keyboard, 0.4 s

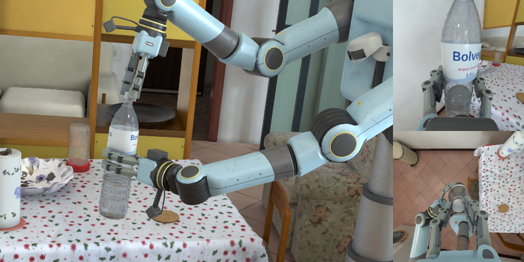R -111 368 1446, -21 96 -16, -23 11 97, 26. L -132 518 1430, -78 3 63, 63 13 77, 57. Camera 838, 3 29 96, 99 -10 0

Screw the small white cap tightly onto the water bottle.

R> a4 s1 l1 x26 L> x6
